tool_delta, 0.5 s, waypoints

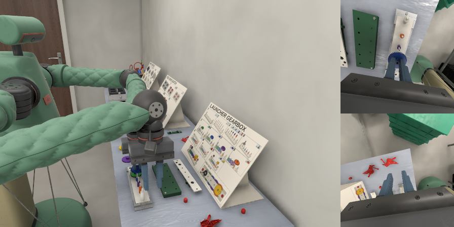R -36 391 472, 5 98 -17, -95 0 -31, 25. L -117 514 727, 0 100 0, -95 0 -30, 12. Base. Camera 613, 1 37 93, 100 -3 0

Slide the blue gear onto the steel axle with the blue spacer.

R500500500500500500500 L492500508499500500488 B500500500
